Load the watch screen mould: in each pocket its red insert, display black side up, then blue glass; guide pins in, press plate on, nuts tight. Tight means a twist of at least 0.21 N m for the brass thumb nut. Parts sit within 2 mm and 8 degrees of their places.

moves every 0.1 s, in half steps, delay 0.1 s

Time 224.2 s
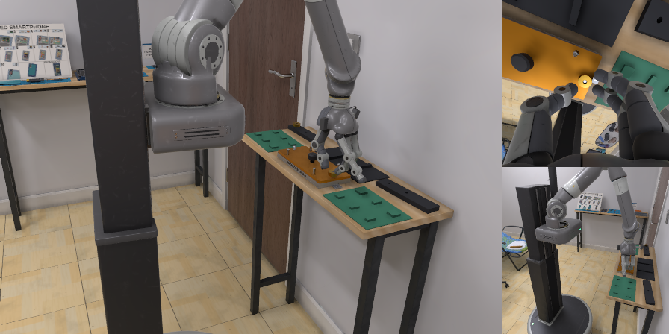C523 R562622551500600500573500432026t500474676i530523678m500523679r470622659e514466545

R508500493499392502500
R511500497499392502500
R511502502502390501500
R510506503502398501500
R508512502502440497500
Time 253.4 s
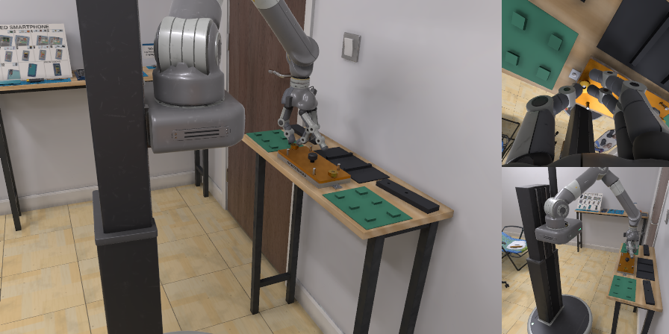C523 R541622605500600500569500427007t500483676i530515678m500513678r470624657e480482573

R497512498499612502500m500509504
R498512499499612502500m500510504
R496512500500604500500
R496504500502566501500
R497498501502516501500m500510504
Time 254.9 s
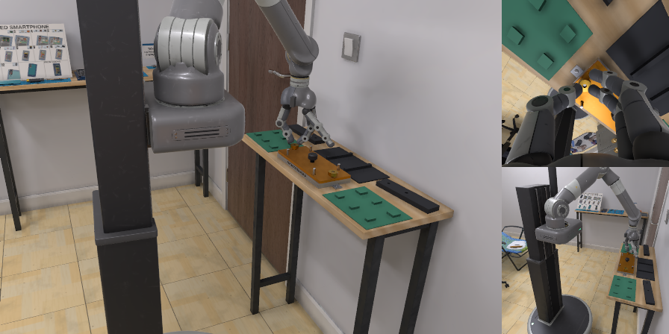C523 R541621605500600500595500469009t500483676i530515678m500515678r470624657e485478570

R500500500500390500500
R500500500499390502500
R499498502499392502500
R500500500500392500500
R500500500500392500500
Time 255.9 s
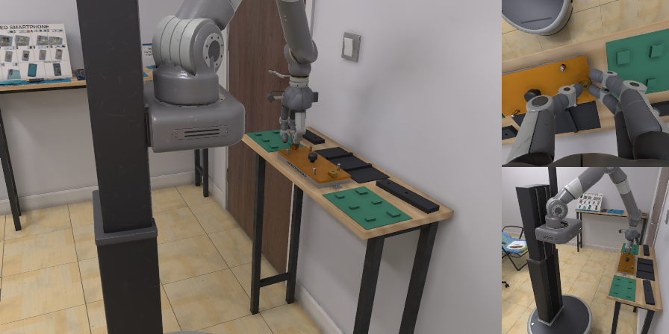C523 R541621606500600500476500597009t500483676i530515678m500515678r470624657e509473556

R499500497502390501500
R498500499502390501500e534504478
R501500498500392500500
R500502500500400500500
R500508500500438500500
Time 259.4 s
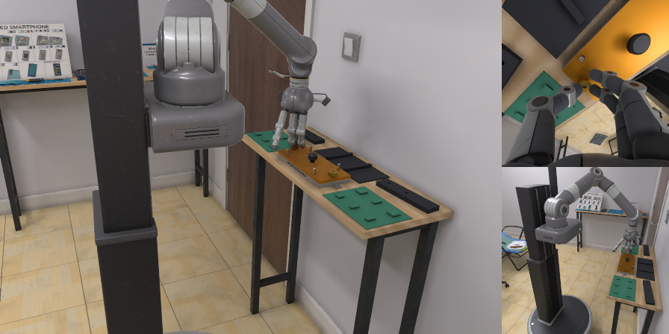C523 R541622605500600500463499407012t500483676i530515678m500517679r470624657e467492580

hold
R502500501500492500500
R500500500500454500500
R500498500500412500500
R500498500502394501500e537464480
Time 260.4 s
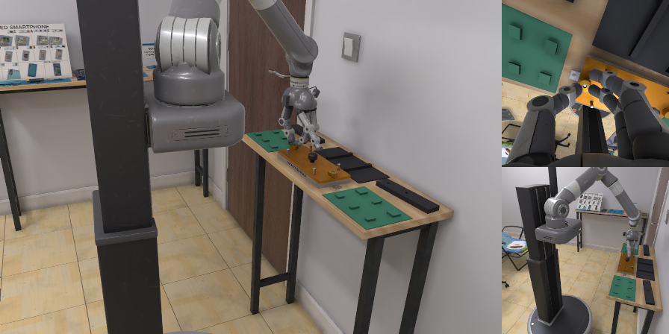C523 R541621605500600500573500432010t500483676i530515678m500516678r470624657e480481573

R500500500500390500500
R500500500499392502500
R500500500499392502500
R500500500500392500500e539488476
R500498500502390501500
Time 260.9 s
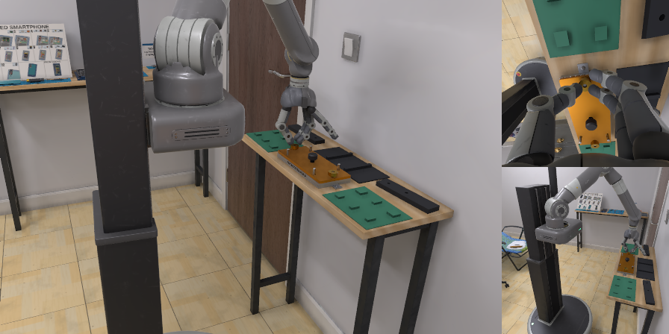C523 R541622605500600499595500531010t500483676i530515678m500516678r470624657e493475566

R498498499500390500500
R498500499500392500500
R499500502499392502500
R500500500499390502500e537498480
R501500498500390500500
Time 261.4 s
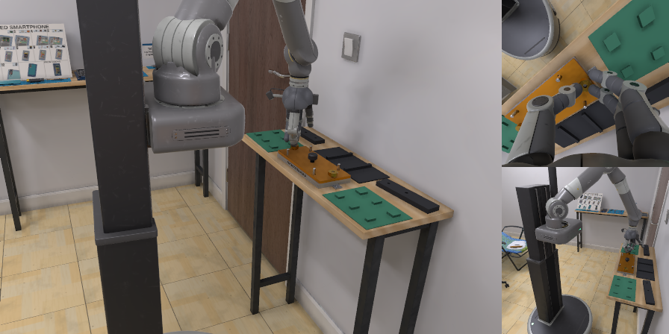C523 R541621605500600500519500598010t500483676i530515678m500516678r470624657e504473559

R498500499500392500500
R498500499500392500500
R499500497500392500500
R499500497499390502500
R500500500499390502500
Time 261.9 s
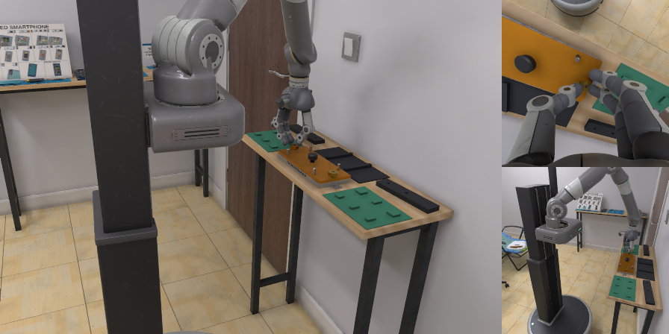C523 R540621605501600500423501564010t500483676i530515678m500516678r470624657e514473552

R502502501502398501500e530506480
R500508500502438501500
R498514499500488500500
R500512500500546500500
R500508500500592500500
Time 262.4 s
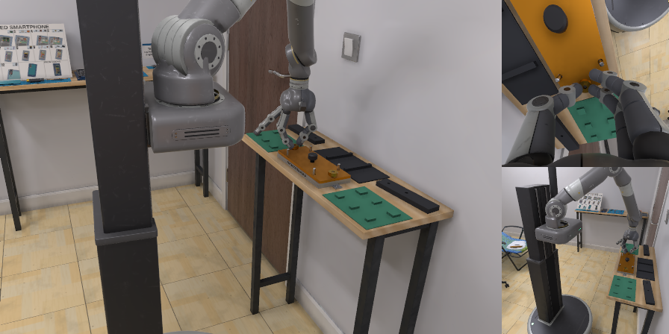C523 R540623605500600500400500501010t500483676i530515678m500515678r470624657e521475549

R500508500500610500500
R502508501498612499500
R503506499498612499500t500500499
R501506498500614500500
R501508498500614500500m500499500
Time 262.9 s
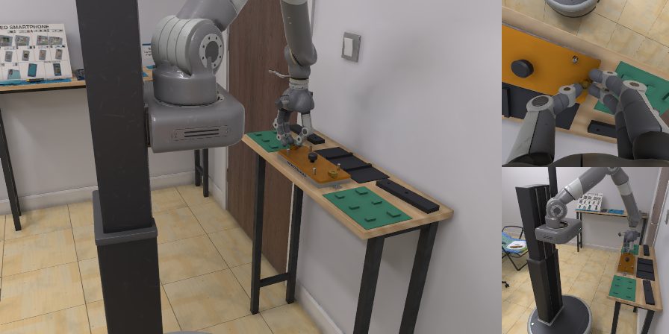C523 R540623605500600500444500583010t500483676i530515678m500515678r470624657e512474555

R501506498500612500500t500501500e457506531
R501506498498612499500m500500501
R502506497498614499500
R502506497500614500500
R502506497500612500500
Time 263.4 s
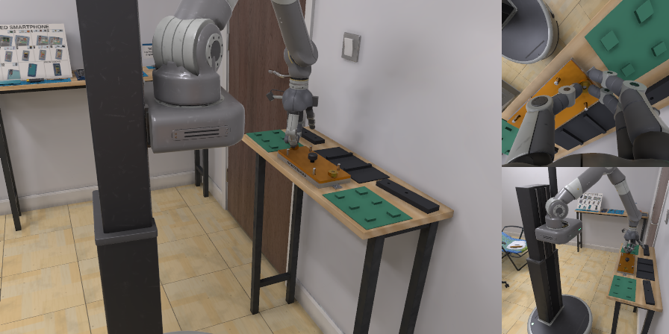C523 R541623606500600500545500589009t500483676i530515678m500515678r470624657e501474562

R502508497499612502500
R500508496499614502500
R499506497498614499500m500500501e449522533
R499508497498612499500
R498508496500612500500
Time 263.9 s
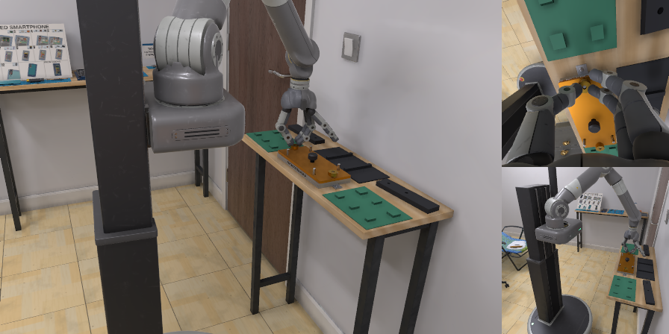C523 R541623605500600500600500504009t500483676i530515678m500515678r470624657e490477568

R498508496500614500500
R498508496499614502500
R497508498499612502500e448538530
R498508499500612500500e446540529
R497508501498614499500m500501501
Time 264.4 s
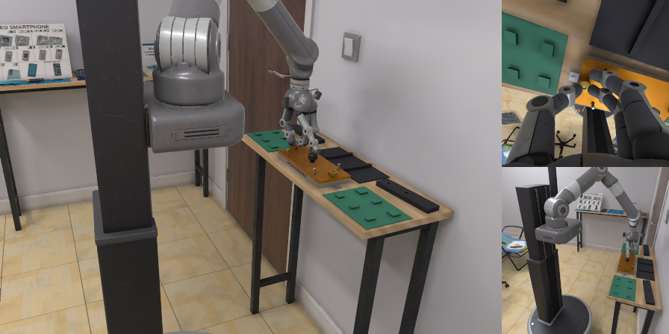C523 R541623605500600500552500415009t500482676i530515678m500514678r470624657e478484575

R497508501500612500500
R497506501500604500500t500501500
R497500501500566500500
R499494502500524500500m500501501
hold
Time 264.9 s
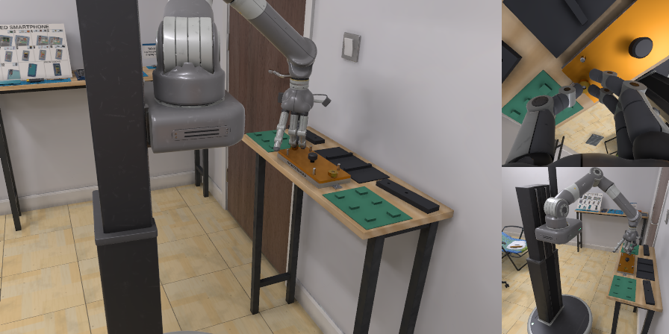C523 R541623605500600500465500406009t500483676i530515678m500515678r470624657e467493580

R502494501
Rm500499499
Rt500499500
R500500500500492500500t500496500i500503499m500503499
R498500499500454500500t500491500i500508500m500509500
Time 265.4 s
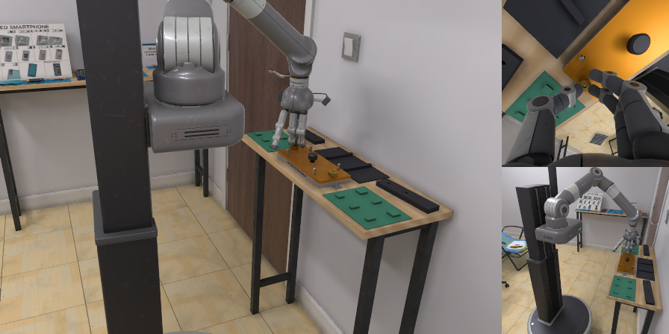C523 R541622605500600500463500407008t500483676i530515678m500515678r470624657e466492580

R498500499500414500500i500508500m500508500
R499500497500396500500
R499500497500392500500
R499498497500392500500e541468477
R499498497500394500500
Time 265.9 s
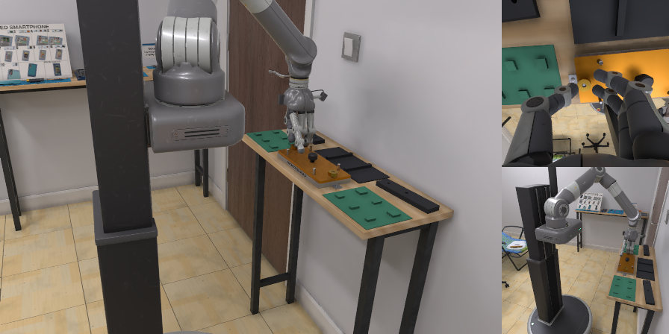C523 R540622605500600500538500407025t500475676i530523678m500523678r470624657e475484576

R502500497499392502500
R505500496499392502500
R505500496502394501500
R504498498502394501500
R505498499500394500500e541486477
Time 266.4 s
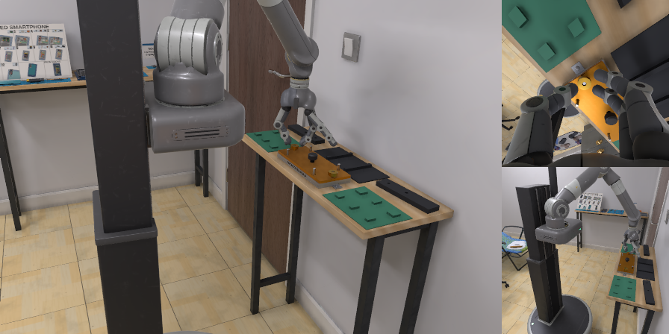C523 R541622604500600500599500486025t500475676i530523678m500523678r470624657e488477568

R507500500500392500500
R506500501500392500500
R507500504500394500500
R506500506499394502500
R505500507499394502500
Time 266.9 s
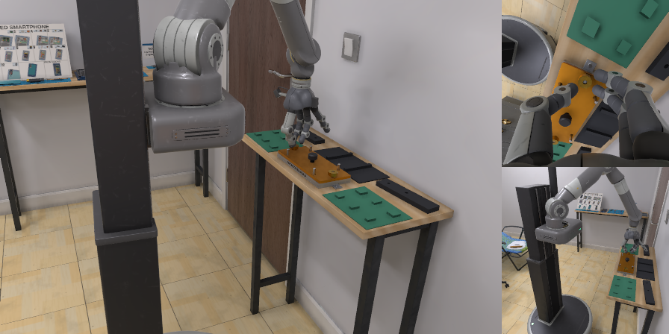C523 R543622604500600500562500578025t500475676i530523678m500523678r470624657e500474562

R503500506500394500500e534500481
R502498508500392500500
R498498511500392500500
R498500511502394501500
R493502508502394501500
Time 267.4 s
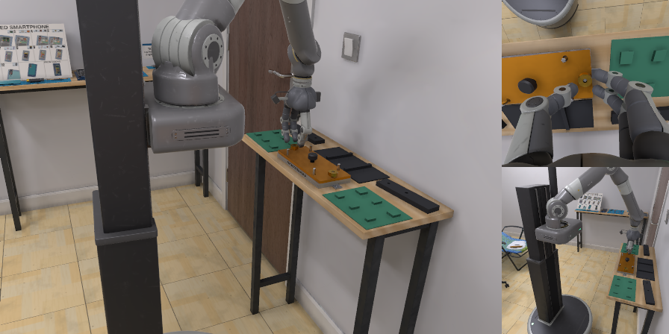C523 R543622607500600500463500593025t500475676i530523678m500523678r470624657e511474556

R490500506500394500500e525504484
R488500505500394500500e524504486
R489502503500392500500
R489504498500392500500
R490506497500402500500
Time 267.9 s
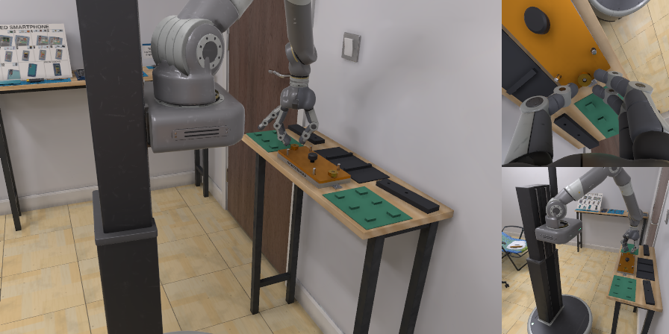C523 R541622608500600500401500515025t500475676i530523678m500523678r470624657e519475551

R494512499500440504500
R497520501498480508500
R500518500
R502510501
hold
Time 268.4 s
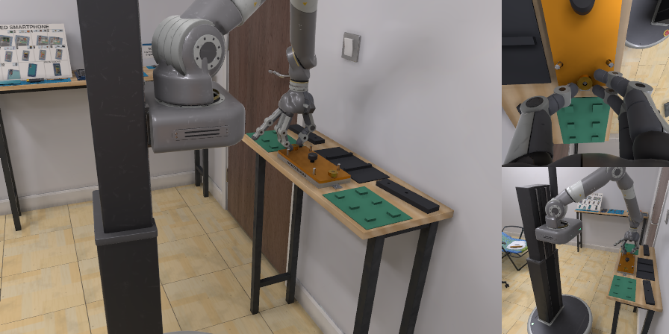C523 R539626608497600499405497468025t500475676i530523678m500523678r470624657e526480549

hold
Rt500504500i500494500m500495500
hold
Ri500494500m500495500
Rt500504501i500494500m500495500
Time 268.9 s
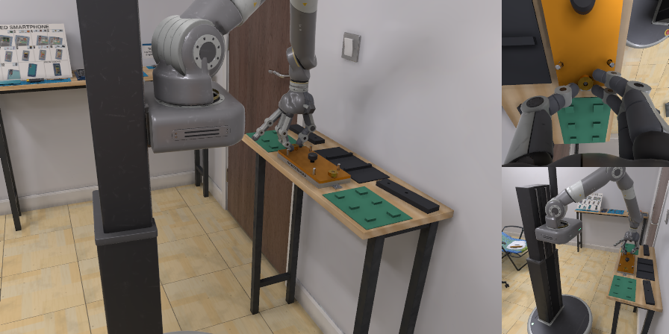C523 R540626608497600499405497468020t500477675i530520678m500520678r470624657e526480549

Rt500504501i500494500m500499500
Rt500504500i500494499
Rt500501499i500498499m500497499
Rt500511495i500491496m500488496r500497503
Rt500522490i500483492m500480492r500493506
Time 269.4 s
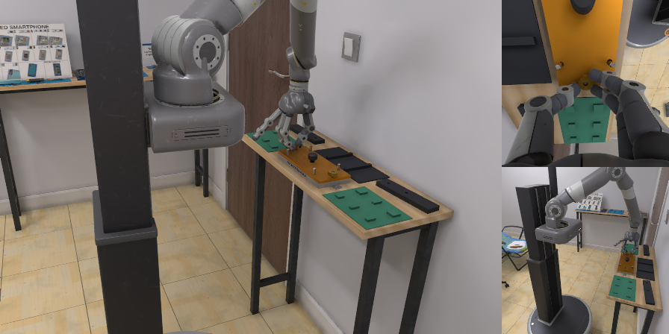C523 R540625608497600499405497468017t500479676i530515679m500519679r470624657e526480549

Rt500530485i500477489m500475489
R499502497499504502500t500528486r500492506
R499500497499508502500r500492506
R502500497500522500500i500478490r500492506
R504500498500542500500m500479491r500492505
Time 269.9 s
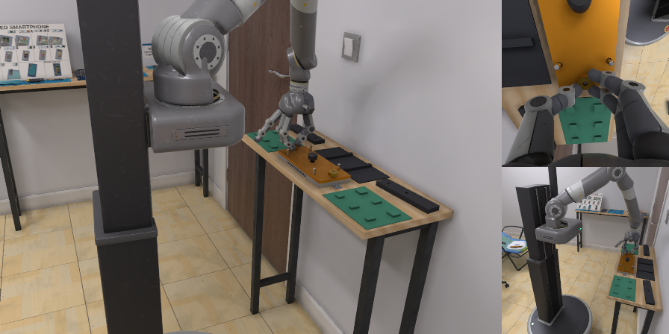C523 R540626609497600499404496473009t500482674i530512677m500515677r470614666e526480549

R506500497500554500500r500492505
R506500497500558500500m500480491r500492505
R505500496500560500500r500492505
R505500496500560500500e479494513
R506500494500560500500
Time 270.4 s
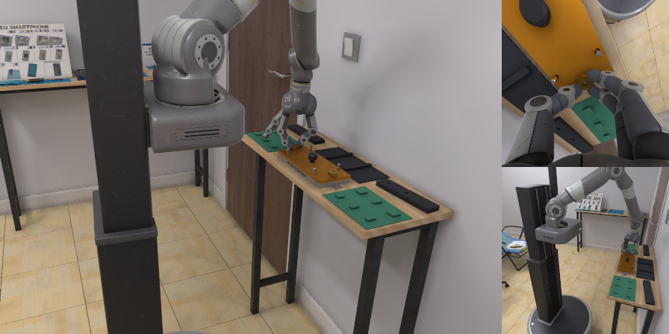C523 R541626609497600501403496523008t500483674i530511677m500514677r470602673e523479551

R504500493500560500500
R504500493500560500500
R504500493500562500500
R502500492500562500500
R502500492498560499500
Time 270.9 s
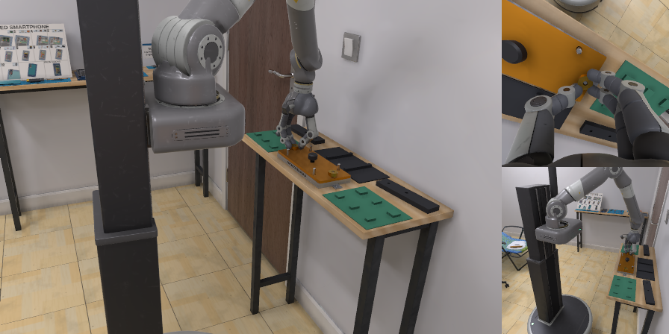C523 R543626608498600503429496571008t500483674i530511677m500514677r470600675e518477553

R501500491497560501500
R501500491500562500500
R500500493500562500500
R498500492500562500500
R498500492500562500500
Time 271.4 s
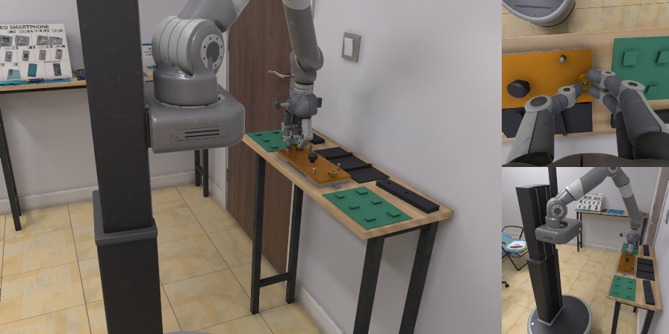C523 R544626606499600504476496597007t500483674i530511677m500514677r470600675e513476556

R497500494500562500500
R495500493500564500500e465498521
R495500493498564499500e462498522
R494500494498562499500e467500518
R494500494500562500500e467500518
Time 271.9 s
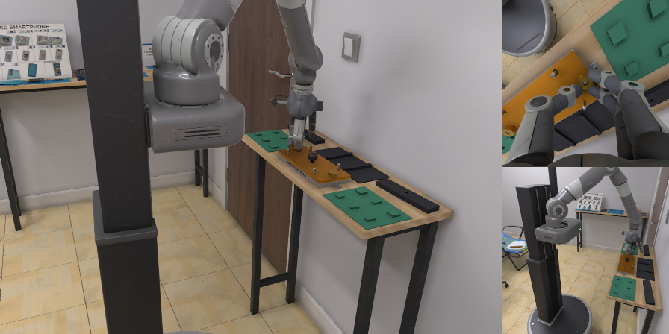C523 R544626604501600503530496595007t500483674i530512677m500514677r470600675e507475560

R493500496500564500500e467500518
R493500496498566499500e466502519
R492500498498552499500e470502515
R495500501500528500500e481502510
hold
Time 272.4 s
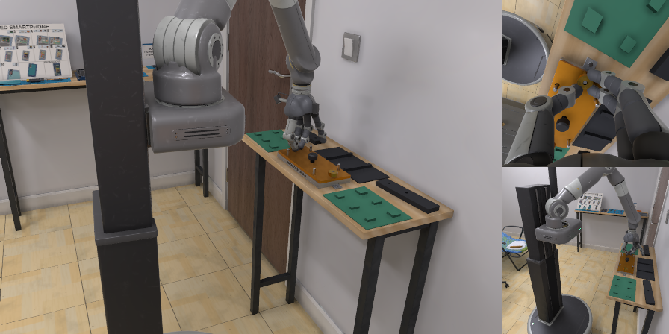C523 R544626603503600503569496572007t500483674i530512677m500514677r470600675e500476563

R496500502
hold
Rt500513495i500489495m500490496
Rt500499500i500499500m500499500
Rt500498500i500501500m500501500
Rt500497500i500502500m500503500
Rt500497500i500503500m500504500
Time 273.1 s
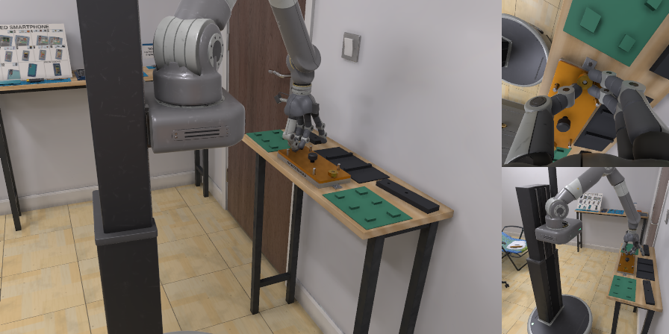C523 R544626603502600503570496571010t500481674i530513678m500515677r470600675e500476563

Rt500492500i500512500m500509500r500507496
Rt500481501i500523500m500519500r500514491
R499500502t500468500i500532499m500526500r500515490
Rt500464499i500524500m500522500r500514490
Rt500467498i500513500m500513500r500513490
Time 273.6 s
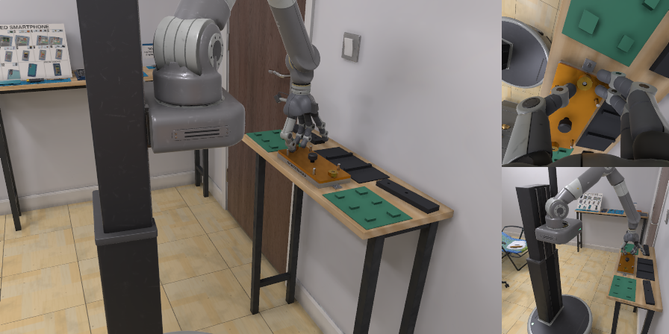C523 R543626603502600502572497569043t500467675i530533678m500533678r470611668e499476564

Rt500473498i500503500
Rt500476499r500506495
Rt500477499
R490502485t500477500
R492500486r500501499
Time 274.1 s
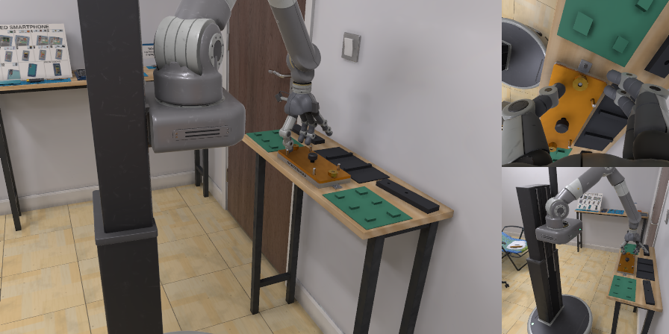C523 R544625605503600503572496569071t500451674i530546678m500545678r470624658e499476564

R490494485
R491488483t500478500
R494484483t500479500
R493476484497492501500
R490468485498478499500t500481500
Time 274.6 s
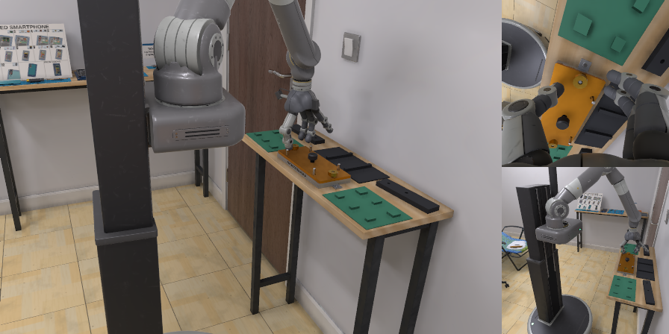C523 R544623605503600503573495569074t500448675i530546678m500545678r470625657e498474563

R487466486499468497500t500483500
R493462492500464496500t500510501
R491464488498464496500t500519501
R486468480498464496500t500519500
R481474477498464496500t500512500
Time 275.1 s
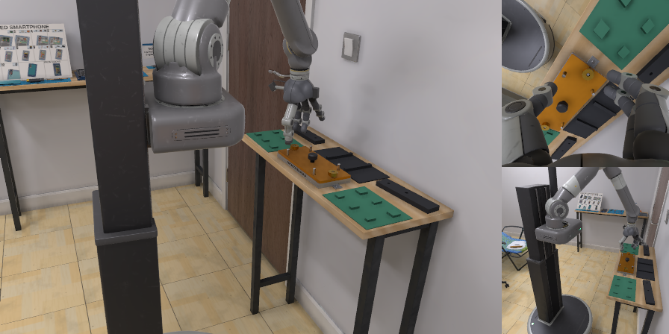C523 R542613601505600503550495586082t500440676i530546678m500545678r470625657e496466556

R478478474498464496500t500506500
R477482473498464496500
R477482473499464495500
R476482470498464496500
R476482470498464496500
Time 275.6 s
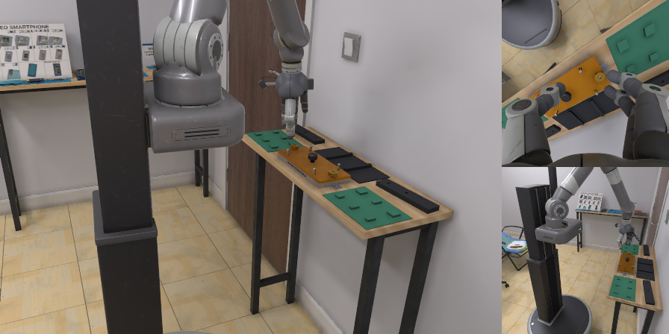C523 R536607594508600504516494598071t500451676i530546678m500545678r470625657e493457548

R478482471498466496500
R477482473496466495500
R478484471496464495500
R478484471496464495500
R480484475496468495500
